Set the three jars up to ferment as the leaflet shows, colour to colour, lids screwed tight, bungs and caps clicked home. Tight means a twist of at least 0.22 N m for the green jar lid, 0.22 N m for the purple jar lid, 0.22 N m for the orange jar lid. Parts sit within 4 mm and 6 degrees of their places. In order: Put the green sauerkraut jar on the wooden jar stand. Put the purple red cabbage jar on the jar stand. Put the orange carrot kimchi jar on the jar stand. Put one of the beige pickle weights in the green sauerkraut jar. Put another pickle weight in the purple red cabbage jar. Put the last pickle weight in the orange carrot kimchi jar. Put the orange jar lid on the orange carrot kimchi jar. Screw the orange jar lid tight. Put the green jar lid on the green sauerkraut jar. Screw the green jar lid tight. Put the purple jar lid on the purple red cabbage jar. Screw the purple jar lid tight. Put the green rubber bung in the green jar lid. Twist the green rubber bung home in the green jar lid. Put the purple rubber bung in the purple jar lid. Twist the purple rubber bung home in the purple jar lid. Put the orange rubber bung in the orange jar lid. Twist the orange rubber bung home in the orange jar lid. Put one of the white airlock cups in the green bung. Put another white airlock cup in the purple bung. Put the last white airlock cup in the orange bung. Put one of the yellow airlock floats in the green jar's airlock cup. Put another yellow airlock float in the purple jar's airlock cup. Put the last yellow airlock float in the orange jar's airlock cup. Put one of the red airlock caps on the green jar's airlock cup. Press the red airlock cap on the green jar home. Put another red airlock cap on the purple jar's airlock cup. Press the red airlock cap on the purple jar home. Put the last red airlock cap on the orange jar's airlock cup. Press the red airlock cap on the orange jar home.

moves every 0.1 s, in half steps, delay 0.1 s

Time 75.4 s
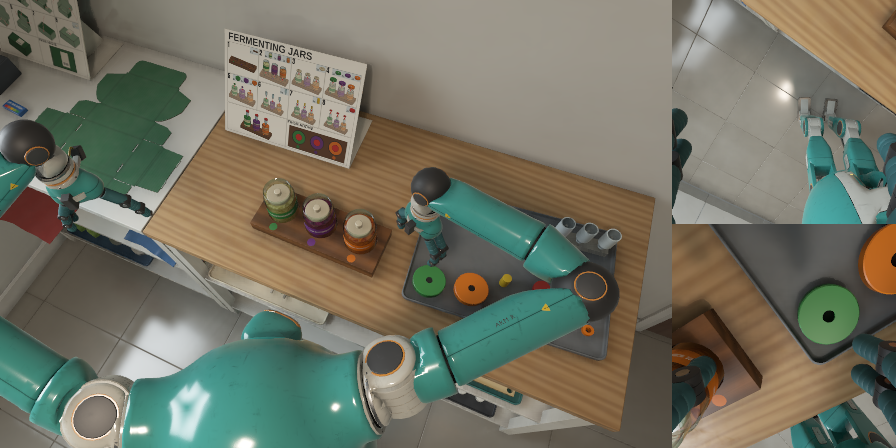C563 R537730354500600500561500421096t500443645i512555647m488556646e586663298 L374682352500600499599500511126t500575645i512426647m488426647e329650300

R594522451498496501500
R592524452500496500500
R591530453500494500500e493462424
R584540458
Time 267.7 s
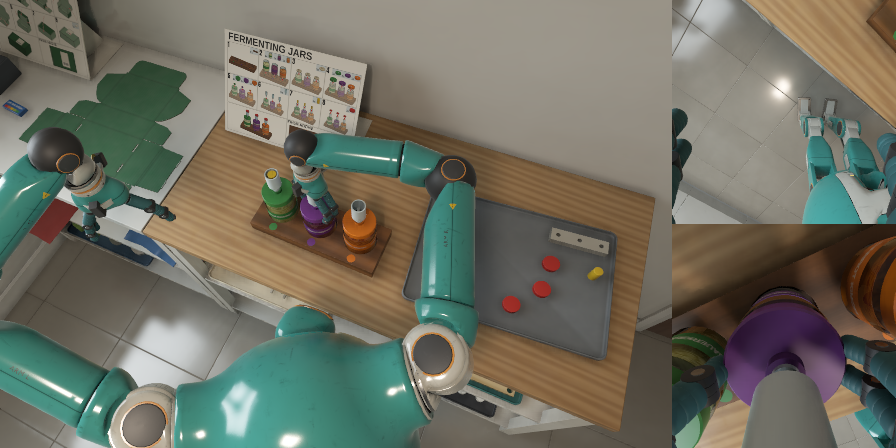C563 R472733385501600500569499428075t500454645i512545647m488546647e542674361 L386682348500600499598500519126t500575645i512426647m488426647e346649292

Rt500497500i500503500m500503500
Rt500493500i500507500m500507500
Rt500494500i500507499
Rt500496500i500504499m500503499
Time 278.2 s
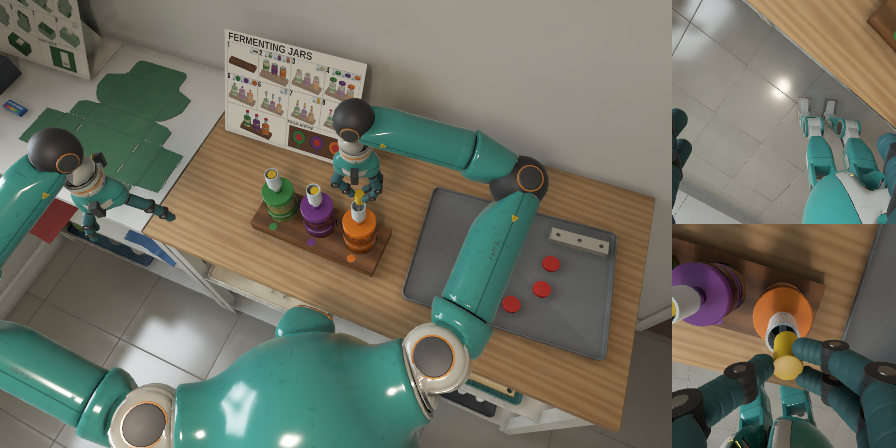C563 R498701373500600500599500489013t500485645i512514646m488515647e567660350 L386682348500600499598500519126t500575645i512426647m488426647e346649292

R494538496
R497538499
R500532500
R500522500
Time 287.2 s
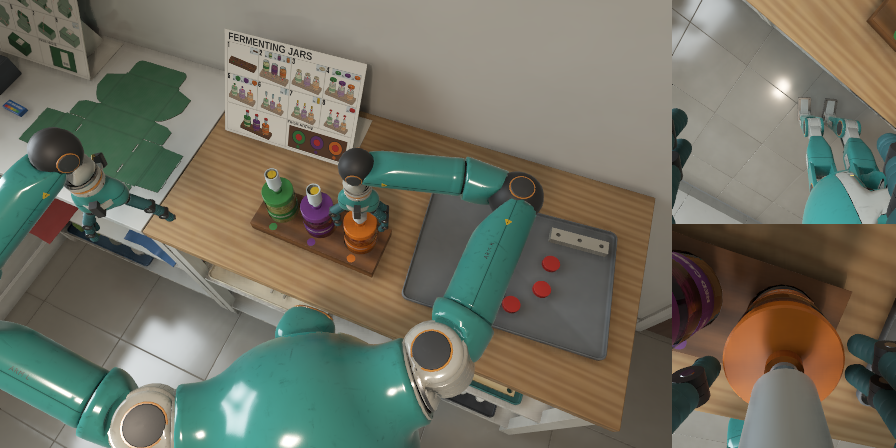C563 R499733372501600500600499491089t500446645i512552647m488552647e570674351 L386682348500600499598500519126t500575645i512426647m488426647e346649292

R500496500t500501500
R502482499501500502500
R502460499
R500430500
R500406500t500505500i500496500m500495500
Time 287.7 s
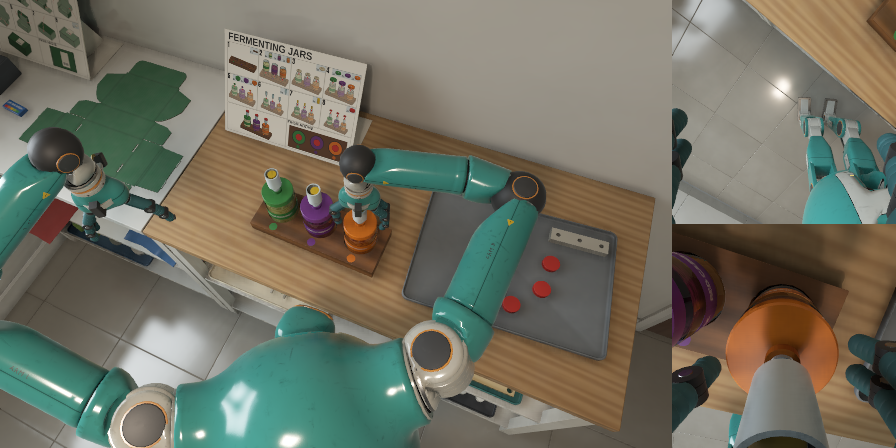C563 R499727372500600500600500491088t500447645i512552647m488552647e570670350 L386682348500600499598500519126t500575645i512426647m488426647e346649292

R504394499500504500500t500512500i500489500m500489500
R515402494500506500500m500488500
R545434479500510500500t500509500i500489500m500488500
R575472465500512500500i500490500m500495500
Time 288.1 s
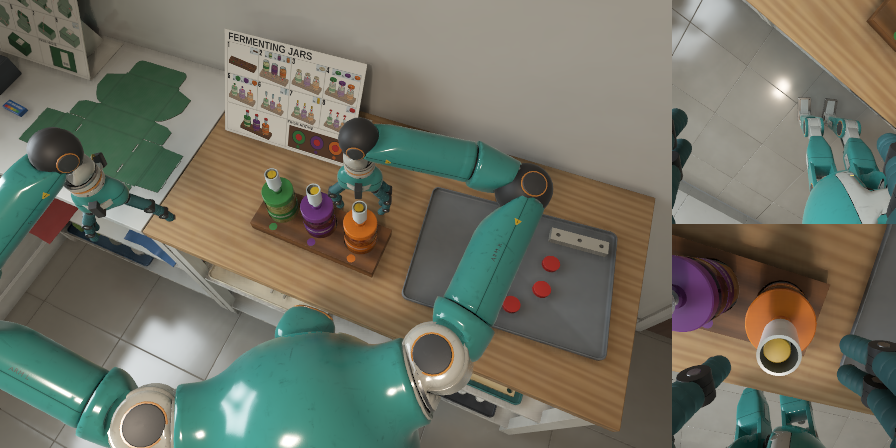C563 R501706371499600501599501488069t500457645i512543647m488542647e573662346 L386682348500600499598500519126t500575645i512426647m488426647e346649292

R589508458498514501500t500503500i500495500m500495500
R593530456497514499500t500504500i500495500m500496500
R591540457499512498500t500505500
R590540455500512500500t500505499i500495499m500496499
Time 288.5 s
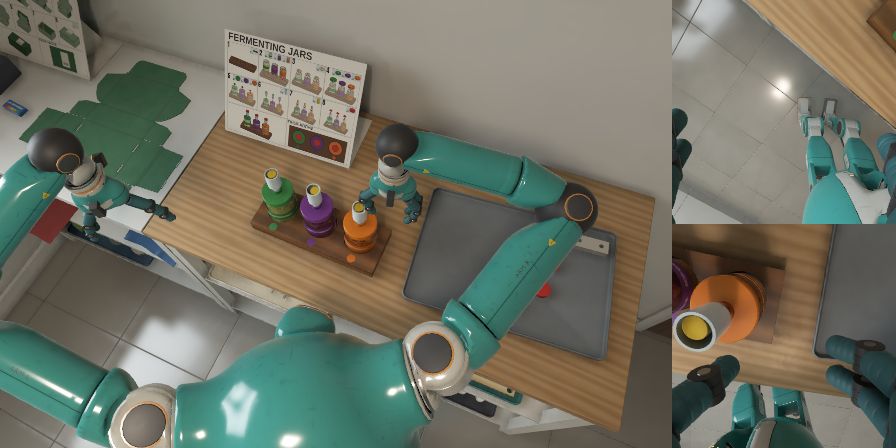C563 R521708362500600500597500478058t500461645i512536647m488536647e590662330 L386682348500600499598500519126t500575645i512426647m488426647e346649292

R592540454498514501500t500515498i500487498m500488498
R592540454498514501500t500501500i500500499m500499500
R589540458498512501500t500498501i500503501m500502501
R589540458500512500500i500507501m500506501
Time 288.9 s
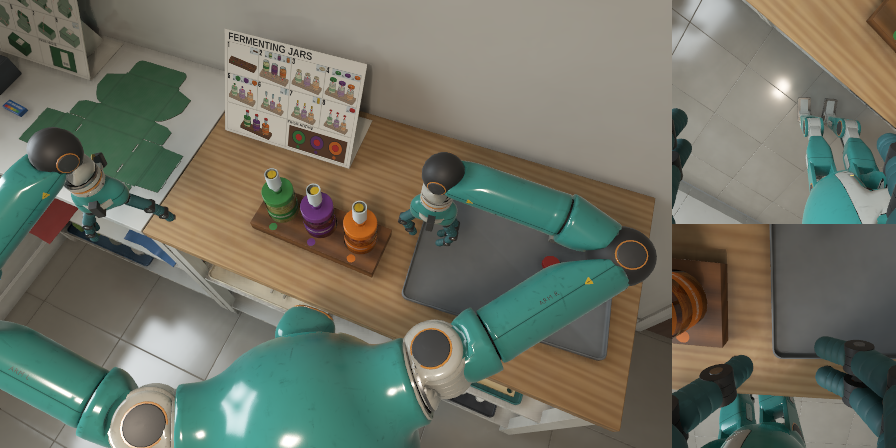C563 R540717352499600500595501468043t500470645i512529646m488530646e602659306 L386682348500600499598500519126t500575645i512426647m488426647e346649292

R590540455500514500500
R590538455500514500500i500501500e506474386
R591540457500514500500e499480396
R591540457500514500500
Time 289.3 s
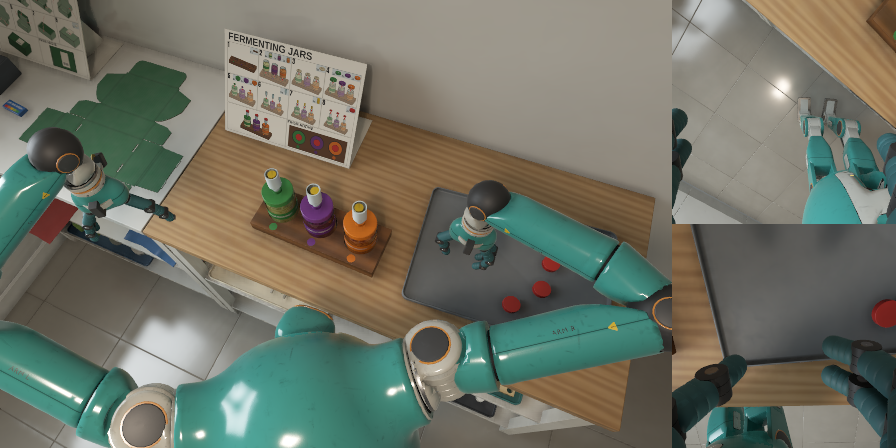C563 R560726343499600500591501459053t500465646i512534647m488535647e604653281 L386682348500600499598500519126t500575645i512426647m488426647e346649292

R591540457499514498500
R591540457499514498500
R585548459500512500500
R578556462500512500500
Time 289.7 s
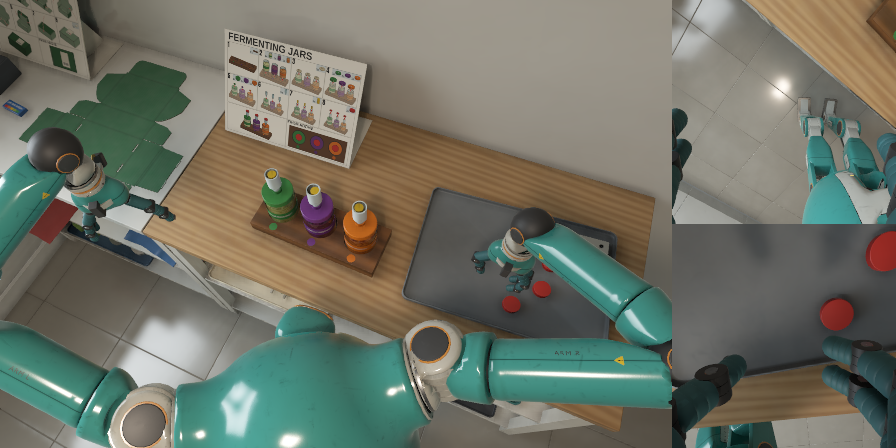C563 R579735333499600500587500450053t500465646i512534647m488535647e600648266 L386682348500600499598500519126t500575645i512426647m488426647e346649292

R556564472500512500500e499502492
R537568484499510498500
R517556494499508498500
R506536498
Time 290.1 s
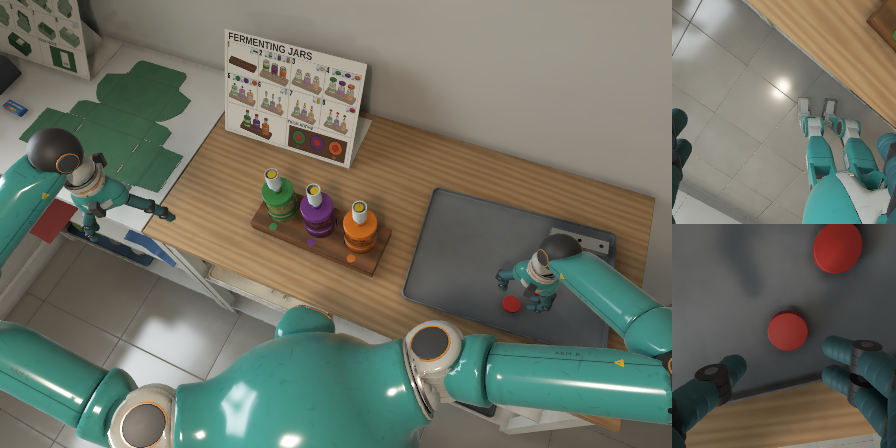C563 R590748328499600499583500444053t500465646i512534647m488535647e600649268 L386682348500600499598500519126t500575645i512426647m488426647e346649292

R500516500502502499500
hold
hold
R498512501t500501500i500499500m500499500
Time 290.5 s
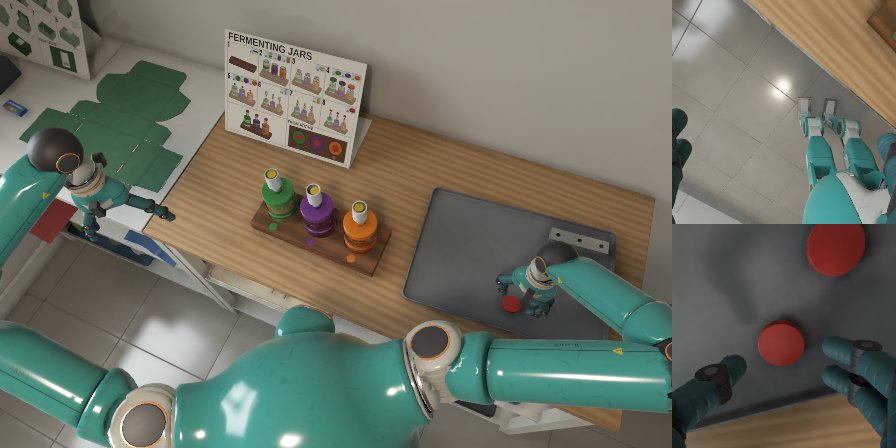C563 R590752328499600500581501442053t500465646i512534647m488535647e601649269 L386682348500600499598500519126t500575645i512426647m488426647e346649292

R497526503t500507499i500495499m500495499
R497534503t500502500i500498500m500497500
R498534501t500508498i500493499m500493499
R500528500t500498500i500501500m500500501
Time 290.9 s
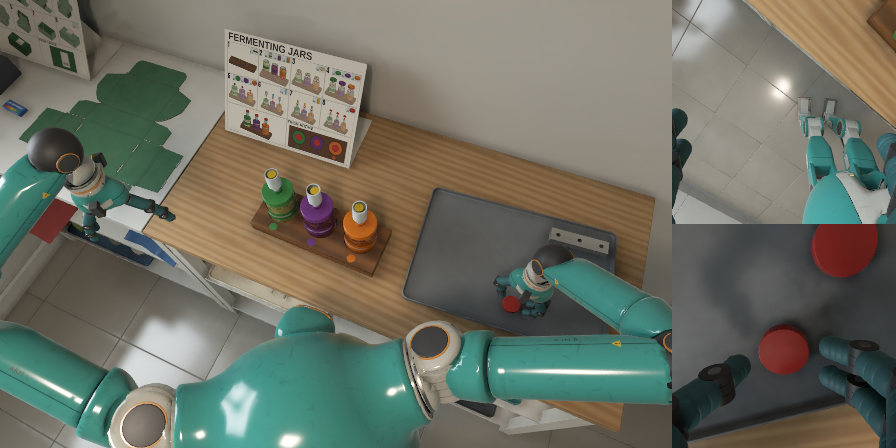C563 R590757328499600500582500442046t500469645i512532646m488532646e602650274 L386682348500600499598500519126t500575645i512426647m488426647e346649292

R500520500i500501500m500501500
Rt500496501
R500502500
hold
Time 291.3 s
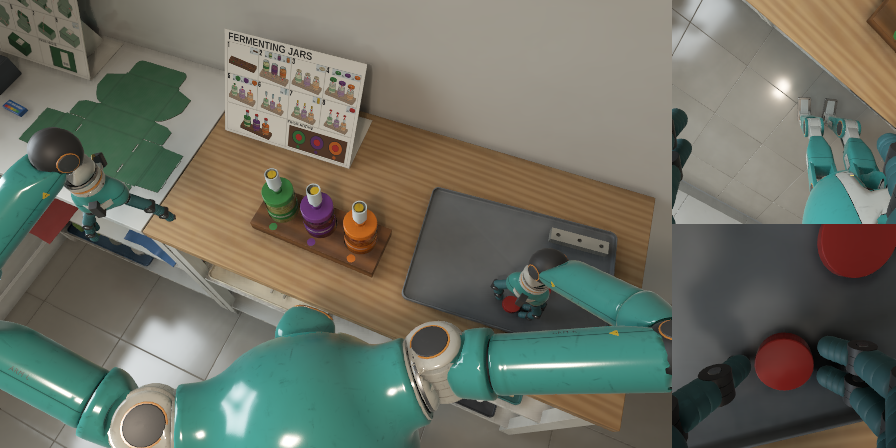C563 R590761328500600500582500442048t500467645i512531646m488532646e603651276 L386682348500600499598500519126t500575645i512426647m488426647e346649292

Rt500504500i500496500m500496500
Rt500505500m500495500
Rt500505500
Rt500505500i500496500m500495500
Rt500504500i500496500m500496500
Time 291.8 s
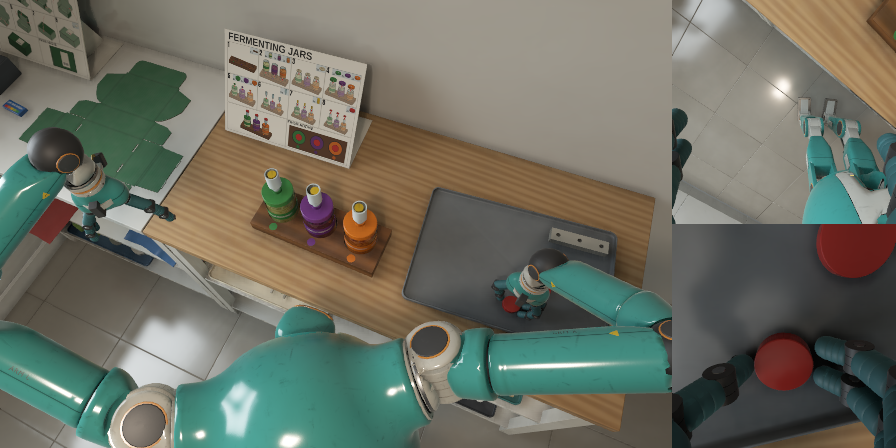C563 R590761328500600500582500442040t500472645i512529646m488527646e603651276 L386682348500600499598500519126t500575645i512426647m488426647e346649292

Ri500496500
Rt500506498m500495499
Rt500519493i500487497m500485496
Rt500530487i500479493m500477492
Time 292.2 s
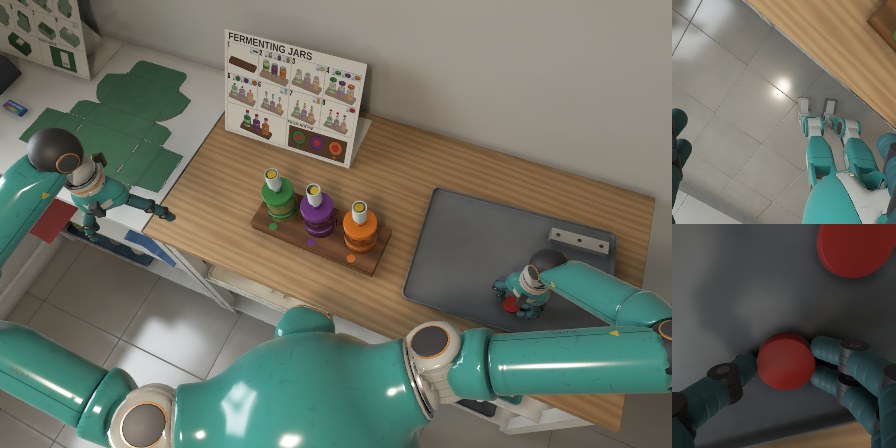C563 R590761328500600500582500442035t500474645i512526646m488526647e603651276 L386682348500600499598500519126t500575645i512426647m488426647e346649292

Rt500528488
Rt500522491i500483494m500480493
Rt500516495i500488497m500485496
Rt500514496i500489497
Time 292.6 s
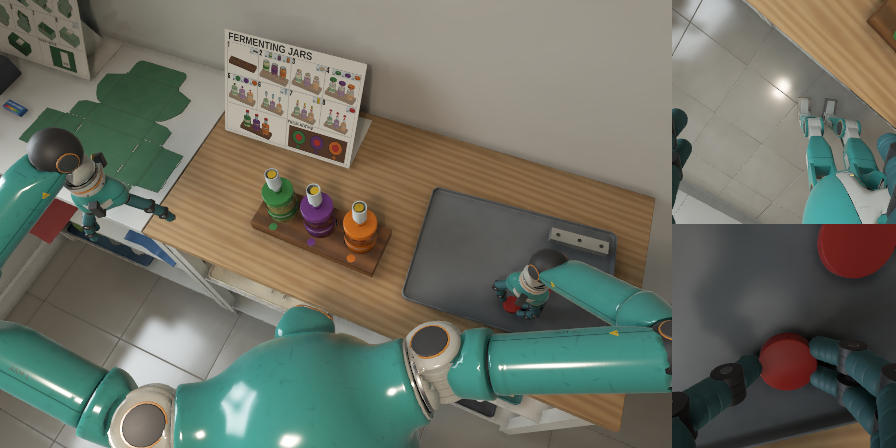C563 R590761328500600500582500442032t500476644i512525646m488525646e603651276 L386682348500600499598500519126t500575645i512426647m488426647e346649292

R500498500t500513496m500486496
R500480500i500490498m500487497
R496460506t500513496i500491498m500488497
R474444523e498502484
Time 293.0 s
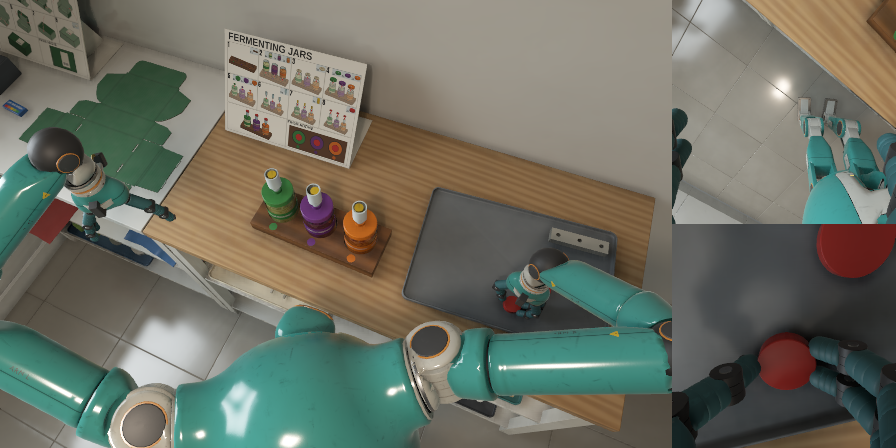C563 R590758328500600500581500442033t500475645i512525646m488525646e602650273 L386682348500600499598500519126t500575645i512426647m488426647e346649292

R452440544t500512497m500489497
R435448561m500488497
R426458571t500514495i500490497m500487496
R423462574499500498500t500512496i500492498m500489497
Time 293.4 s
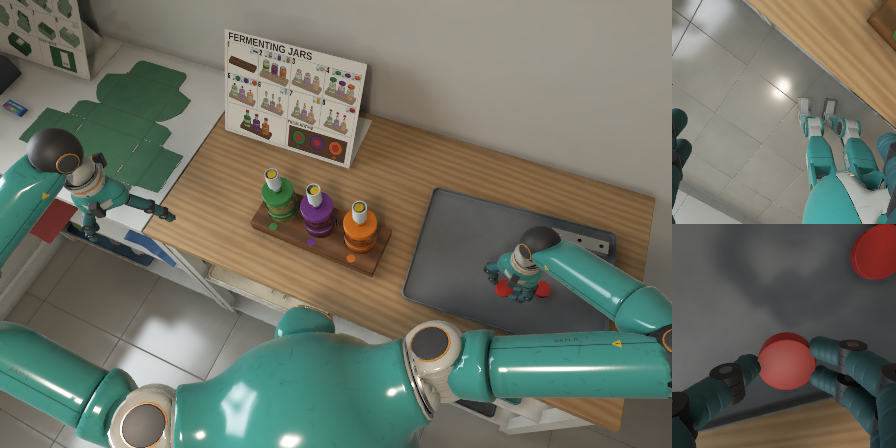C563 R579746339500600500581501442033t500475645i512525646m488525647e604653280 L386682348500600499598500519126t500575645i512426647m488426647e346649292

R424462571t500510497i500493498m500490498
R423462572
R423464572
R422464570500498500500m500490497
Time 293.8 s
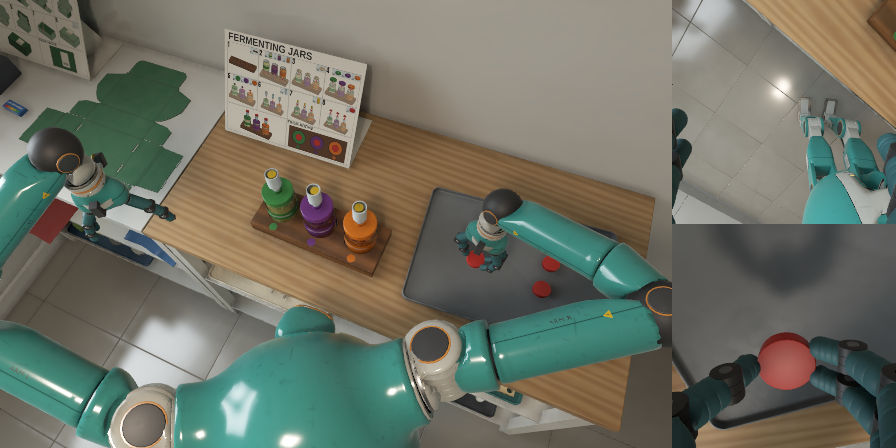C563 R562738354500600500581500442033t500475645i512525646m488525647e604659299 L386682348500600499598500519126t500575645i512426647m488426647e346649292

R419462569
R416462566
R415462562e459516595
R413462559e449504590
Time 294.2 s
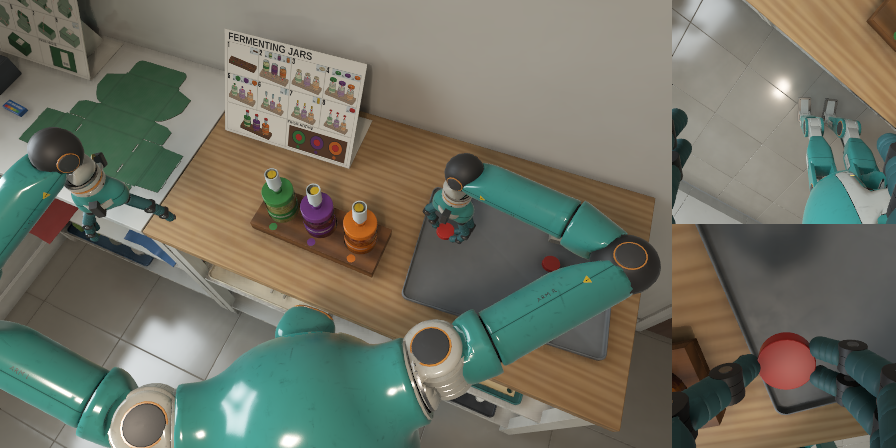C563 R545730369500600500582500442033t500475645i512525646m488525647e597664321 L386682348500600499598500519126t500575645i512426647m488426647e346649292

R410460556e440504589
R408462550e435504582
R406462544
R404460541502500499500
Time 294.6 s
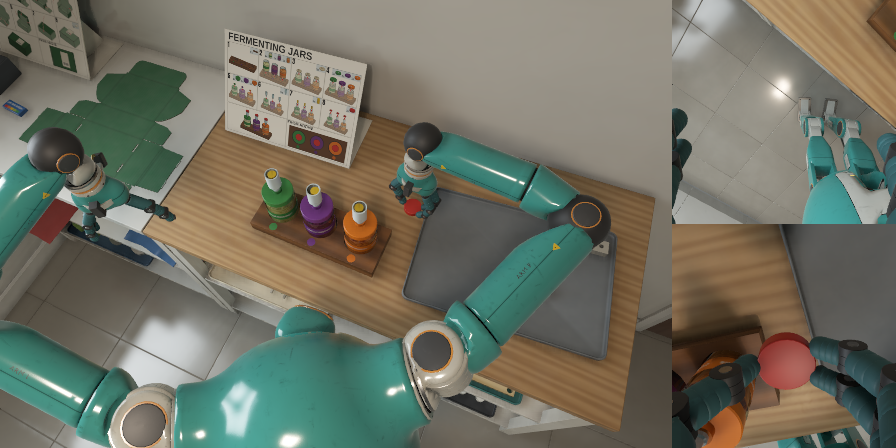C563 R525722380500600500582500442033t500475645i512525646m488525647e583664339 L386682348500600499598500519126t500575645i512426647m488426647e346649292

R403462537
R399462534
R399462528
R397462522
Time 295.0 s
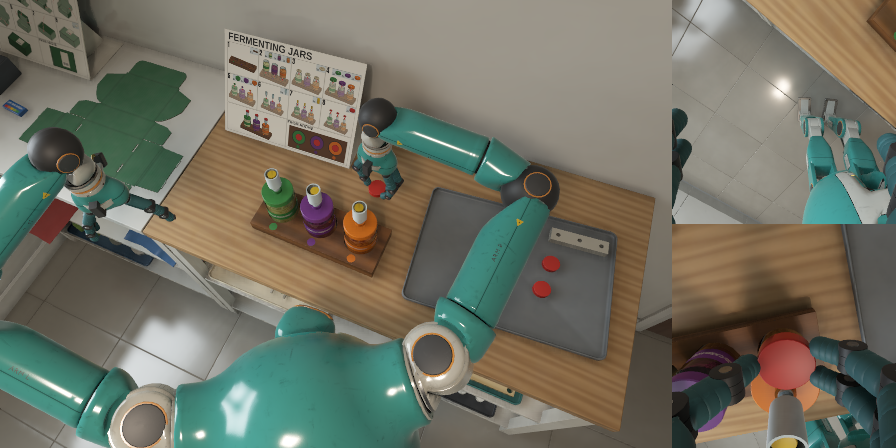C563 R504713388500600499582500442033t500475645i512525646m488525647e565663352 L386682348500600499598500519126t500575645i512426647m488426647e346649292

R396460520
R396462518
R395464516
R394464515
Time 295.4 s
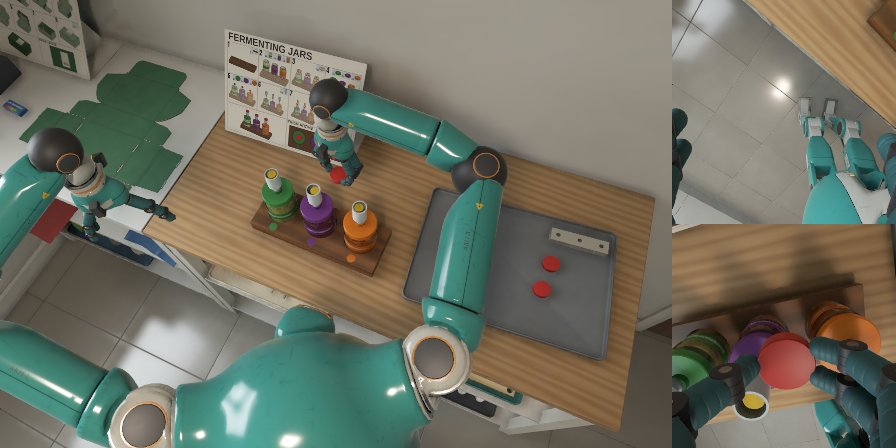C563 R482705393500600499582500442033t500475645i512525646m488525647e543660358 L386682348500600499598500519126t500575645i512426647m488426647e346649292

R394462515
R394462515
R398466513
R413490512t500512497i500491498m500489497
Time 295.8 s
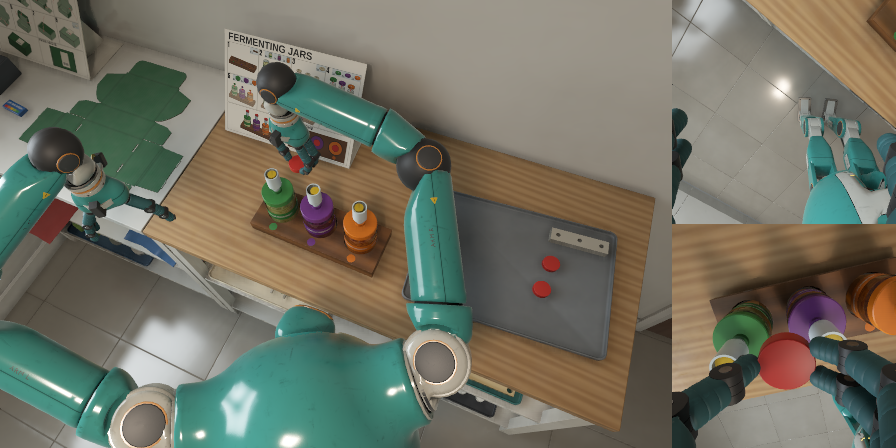C563 R459697396500600499582499442033t500475645i512525646m488525647e517656358 L386682348500600499598500519126t500575645i512426647m488426647e346649292

R433516510t500514496i500490497m500488496
R462530508m500487496
R489530504503498501500t500512496i500492498m500489497
R501520502t500509498i500494499m500491498
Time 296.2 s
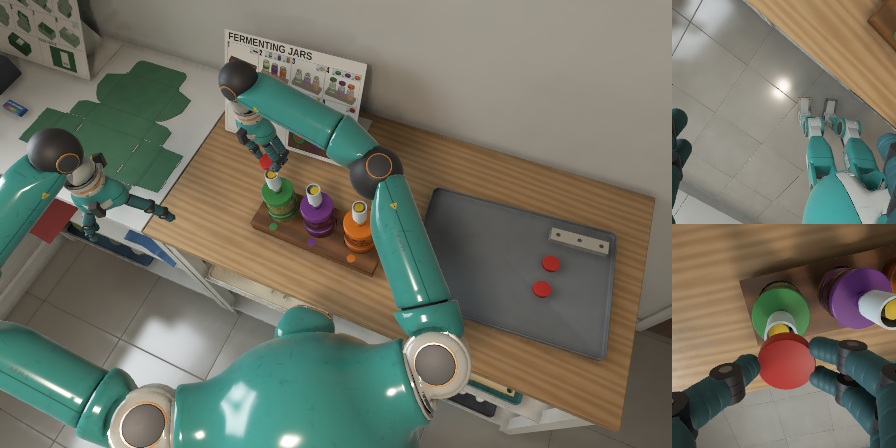C563 R447700398500600499582499443033t500475645i512525646m488525646e507658356 L386682348500600499598500519126t500575645i512426647m488426647e346649292

hold
hold
Ri500494498m500492498
R500502500t500509497i500495498
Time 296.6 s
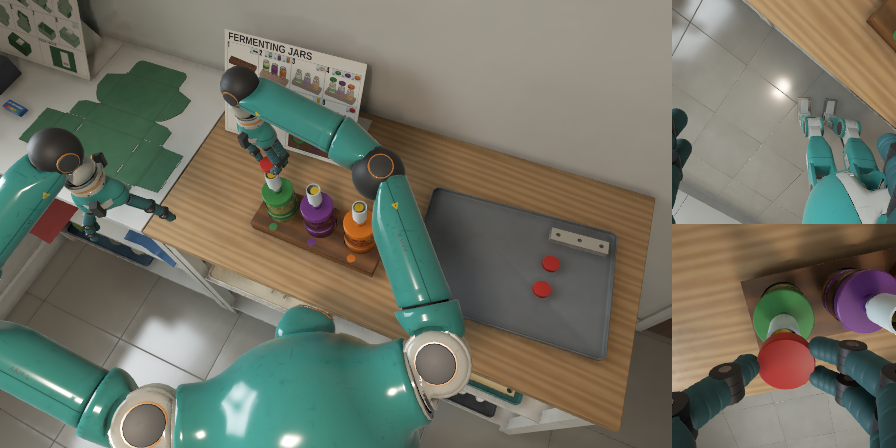C563 R447702398500600500582500443034t500475646i512525646m488525646e508659357 L386682348500600499598500519126t500575645i512426647m488426647e346649292

R499512498508502503500i500495499m500493498
R500522496514500508500t500508498i500496499
R502526493515500511500t500509498i500495499m500492498
R503522492513500512500t500510497i500493498m500491497e553502510
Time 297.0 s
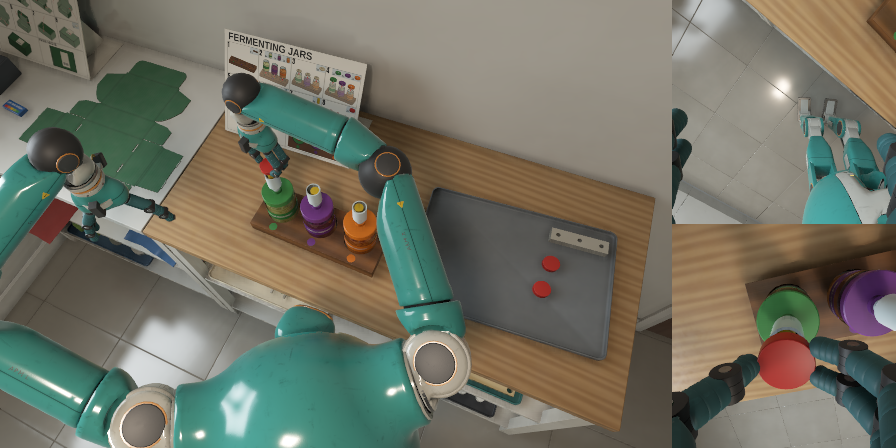C563 R447705397496600506582507443034t500475646i512525646m488525647e515660359 L386682348500600499598500519126t500575645i512426647m488426647e346649292

R502518495510500509500
R502516499
R498512501m500491498
R500510500t500511497m500490498
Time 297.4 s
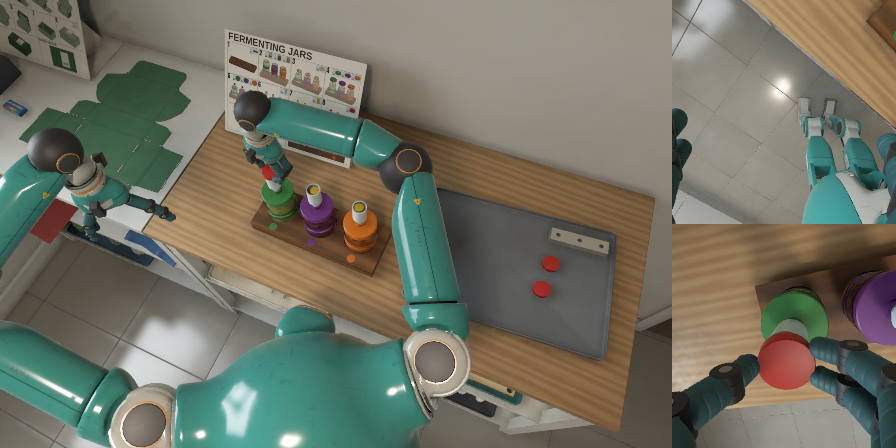C563 R447709397491599513581514444033t500475646i512525646m488525646e520661360 L386682348500600499598500519126t500575645i512426647m488426647e346649292

R500506500
R501504502
R497502503
R497504503
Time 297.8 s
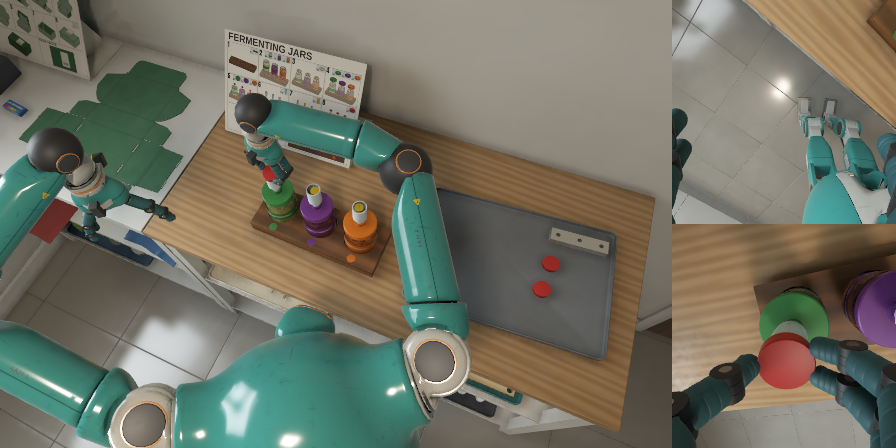C563 R447710397491599512581514444033t500475646i512525646m488525646e520661360 L386682348500600499598500519126t500575645i512426647m488426647e346649292

R499504503
R499504503499500498500
R499504503494500496500
R498504501491500493500
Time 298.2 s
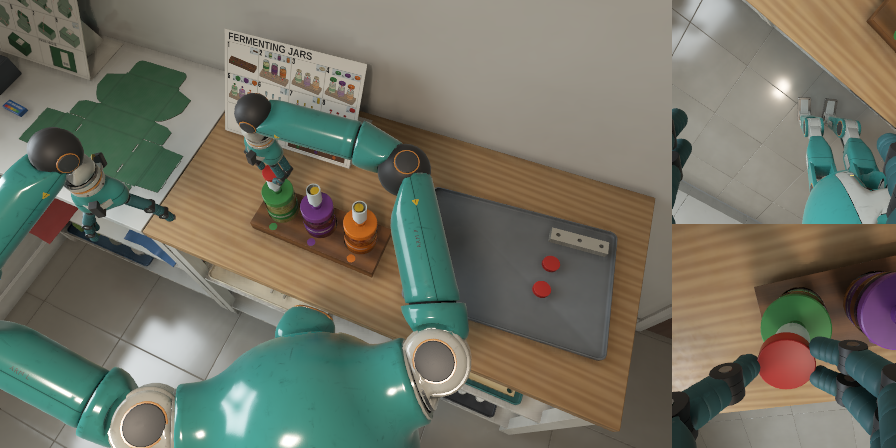C563 R447711397492599512581513443033t500475646i512525646m488525646e518662360 L386682348500600499598500519126t500575645i512426647m488426647e346649292

R498504501486500490500t500510497i500494499m500491498
R497504503482500487500
R499504503488500492500
Rt500509497
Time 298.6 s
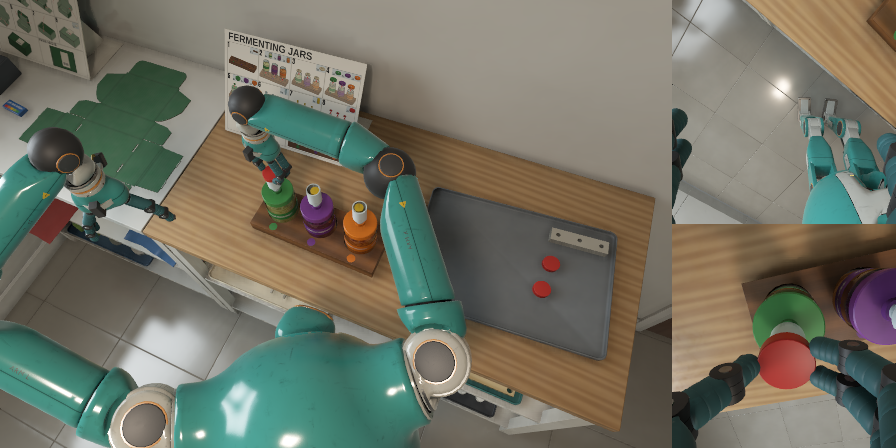C563 R447712398499600500582501443033t500475646i512525646m488525647e510663358 L386682348500600499598500519126t500575645i512426647m488426647e346649292

hold
hold
Rt500507498i500495499m500493498
Rt500502500i500498500m500498500
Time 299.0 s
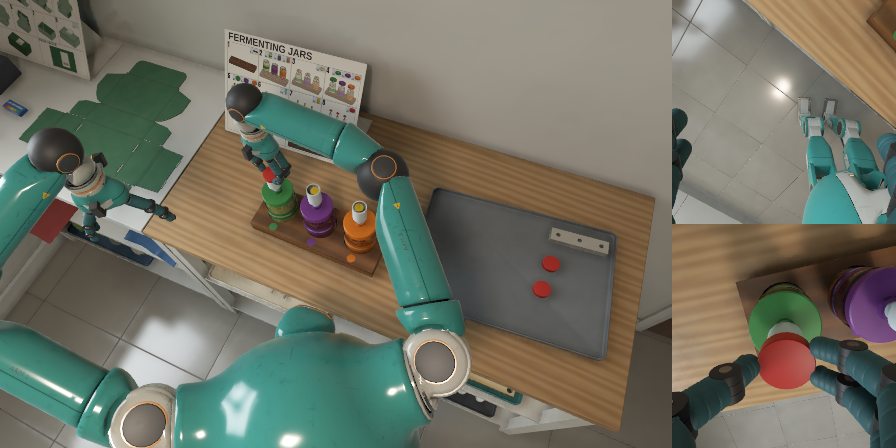C563 R447712397500600500582501443034t500475645i512525646m488525647e510663358 L386682348500600499598500519126t500575645i512426647m488426647e346649292

Rt500499500i500501500m500501500
Rt500498500i500502500m500502500
Rt500497500i500504500m500504500
Rt500496500i500505500m500504500
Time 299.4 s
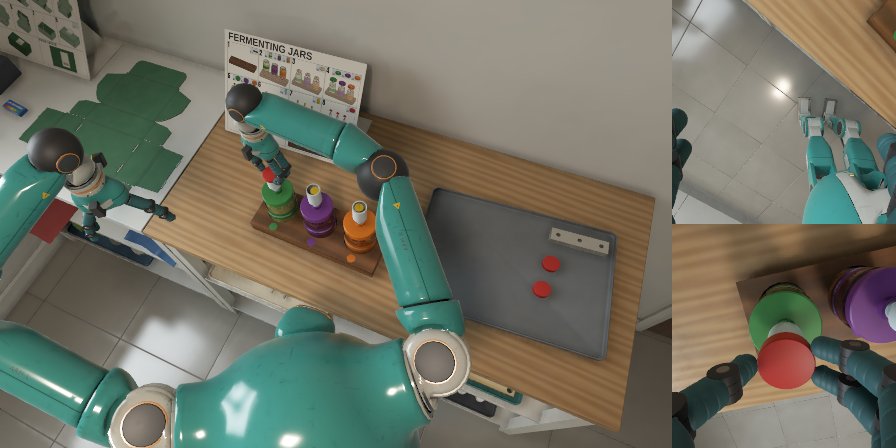C563 R447712397500600500582501443038t500472646i512527647m488528647e510663358 L386682348500600499598500519126t500575645i512426647m488426647e346649292

Rt500495500m500504500
hold
hold
hold
R500498500
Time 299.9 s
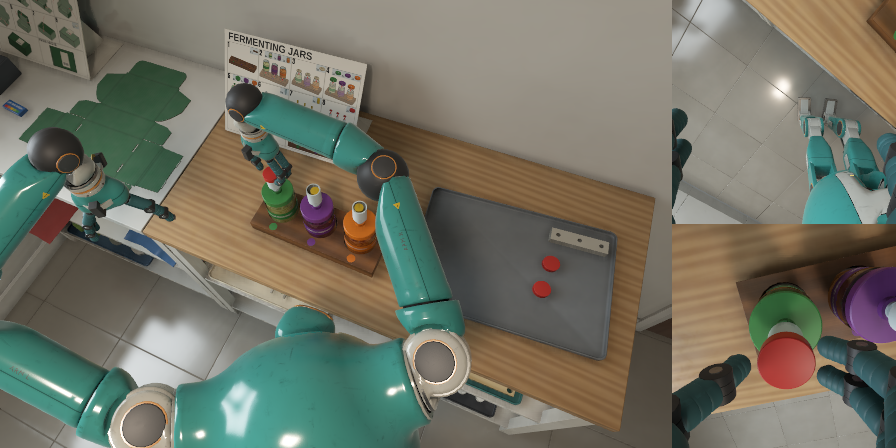C563 R447712397499600500582501443047t500468646i512531647m488531647e510663359 L386682348500600499598500519126t500575645i512426647m488426647e346649292

R500488500
R501480497
R515482488
R531488480499500498500
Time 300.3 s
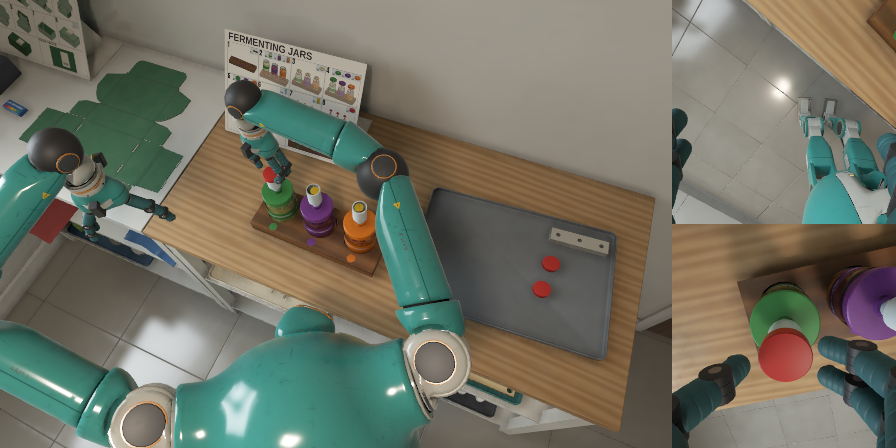C563 R448709396500600500582501443047t500468646i512531647m488531647e511661358 L386682348500600499598500519126t500575645i512426647m488426647e346649292

R536494478
R531500480
R518508487
R505514496
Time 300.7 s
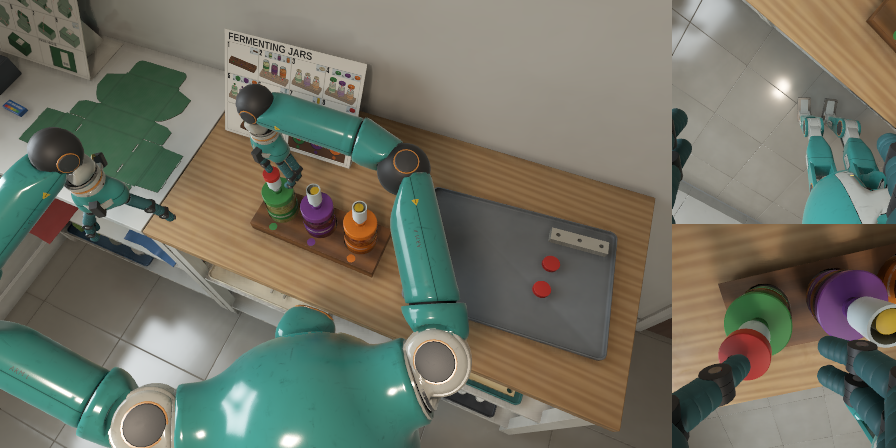C563 R454709392500600500582500443047t500468646i512531647m488531647e520661360 L386682348500600499598500519126t500575645i512426647m488426647e346649292

R500518500
R500522500
R502524499
R503526501
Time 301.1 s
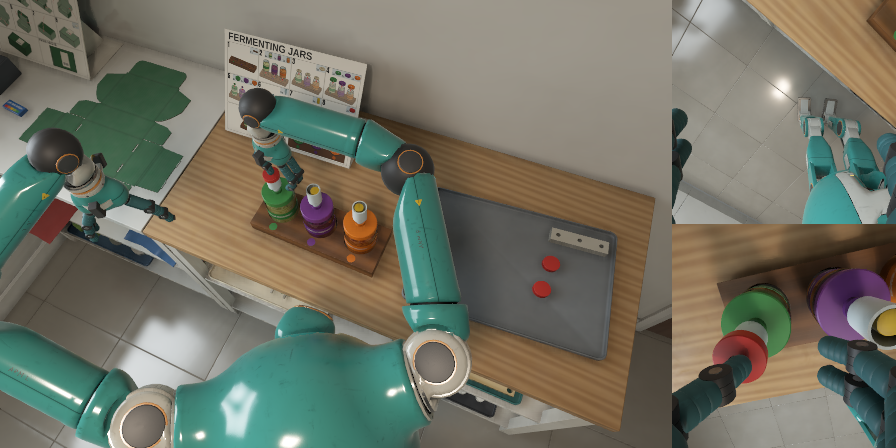C563 R454710392499600502582502443046t500469645i512531647m488531647e521661360 L386682348500600499598500519126t500575645i512426647m488426647e346649292

Rt500498501
hold
R502522499t500497502
hold
R502516499t500494502i500503500m500503500
R501490502493500492500t500493502
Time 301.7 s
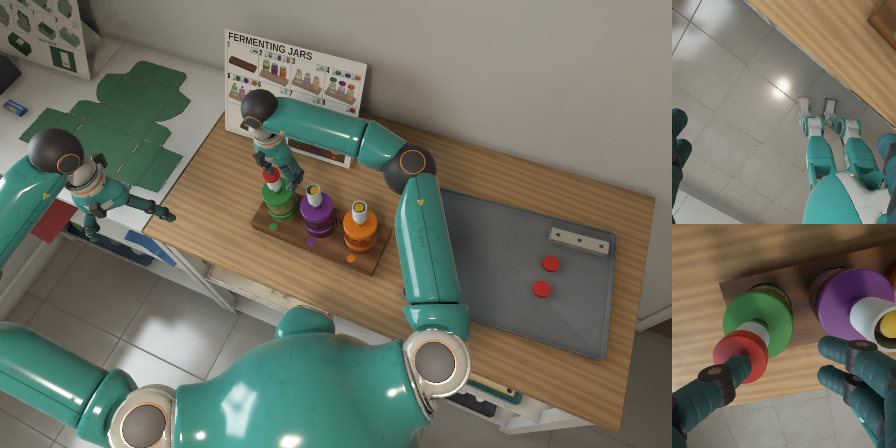C563 R454710393498600502582503443046t500469645i512531647m488531647e522661360 L386682348500600499598500519126t500575645i512426647m488426647e346649292

R505462502492502490500t500492502
R528440500495504493500t500495501
R561438496499504496500t500501500
R590476496499506498500t500503499
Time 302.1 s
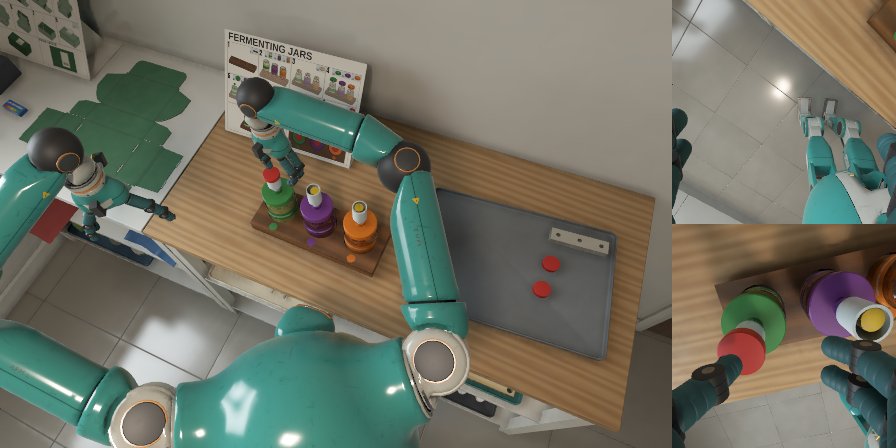C563 R458701393502600499581498441056t500461647i512534647m488534647e524656359 L386682348500600499598500519126t500575645i512426647m488426647e346649292

R604512497499506498500
R608532497497506499500
R606532496498506501500
R607532496500506500500
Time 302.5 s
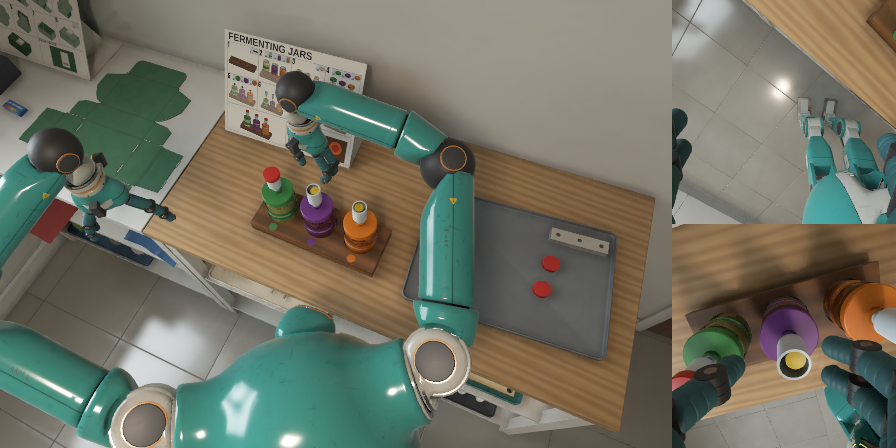C563 R480703392502600498578497438053t500464646i512534647m488534647e546659358 L386682348500600499598500519126t500575645i512426647m488426647e346649292

R609532493499506498500
R606532492497506499500
R605532490498506501500
R606534486500508500500
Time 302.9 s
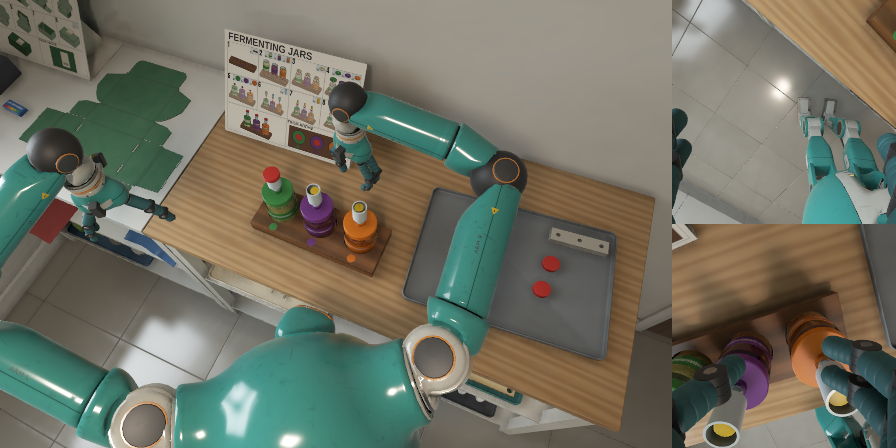C563 R503710390502600498575497434053t500464646i512534647m488534647e567662350 L386682348500600500598500519126t500575645i512426647m488426647e346649292

R606532481499506498500e583504447
R604532475497506499500e578500440
R602532470498506501500
R601532466500506500500
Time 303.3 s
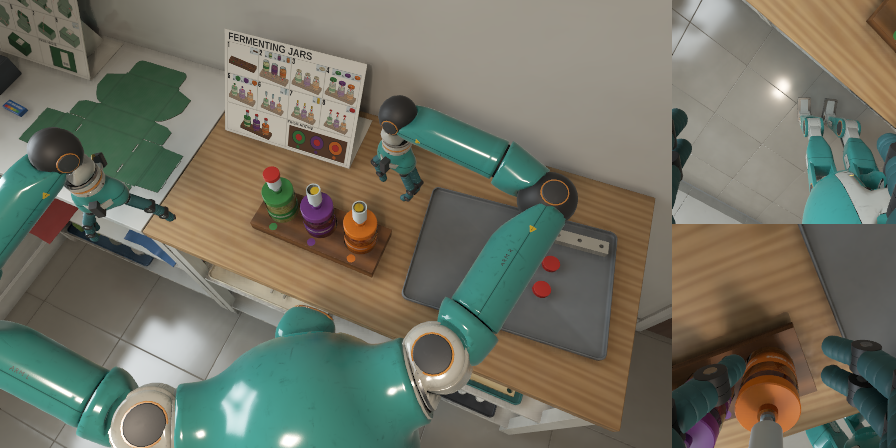C563 R526717385502600498572497431053t500464646i512534647m488534647e584663337 L386682348500600499598500519126t500575645i512426647m488426647e346649292

R600534464500506500500
R598534460500508500500
R599532456
R596532453499506498500
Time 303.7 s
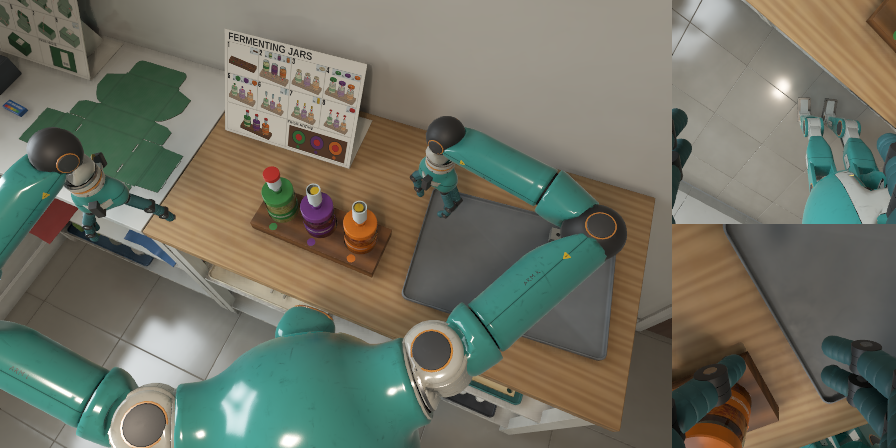C563 R547724377502600499568498427053t500464646i512534647m488534647e597663320 L386682348500600499598500519126t500575645i512426647m488426647e346649292

R595532451497508499500
R594532449498508501500
R593532447500506500500
R593532446500506500500
